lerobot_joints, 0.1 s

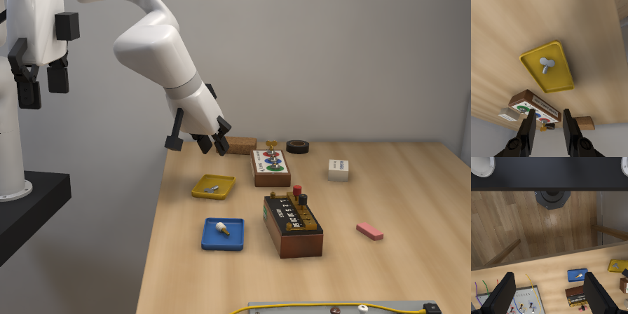R joints 42 -11 2 111 0 81 -136, 362 -37 298, 0 0 -100, 0 100 0, 89. L joints 28 2 -25 136 -44 33 -77, 546 350 105, 32 37 -87, -88 46 -12, 39. Camera 777 -885 520, -14 93 -34, 99 15 2
{"right_j1.pos": 42.4, "right_j2.pos": -11.4, "right_j3.pos": 1.5, "right_j4.pos": 110.8, "right_j5.pos": 0.3, "right_j6.pos": 80.5, "right_j7.pos": -136.1, "right_grip.pos": 100, "left_j1.pos": 28.4, "left_j2.pos": 1.7, "left_j3.pos": -24.9, "left_j4.pos": 135.6, "left_j5.pos": -44.5, "left_j6.pos": 32.6, "left_j7.pos": -76.6, "left_grip.pos": 44}

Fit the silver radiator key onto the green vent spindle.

{"right_j1.pos": 42.4, "right_j2.pos": -11.4, "right_j3.pos": 1.5, "right_j4.pos": 110.8, "right_j5.pos": 0.3, "right_j6.pos": 80.5, "right_j7.pos": -136.1, "right_grip.pos": 100, "left_j1.pos": 40.6, "left_j2.pos": 4.3, "left_j3.pos": -35.0, "left_j4.pos": 137.4, "left_j5.pos": -50.2, "left_j6.pos": 27.0, "left_j7.pos": -84.5, "left_grip.pos": 44}
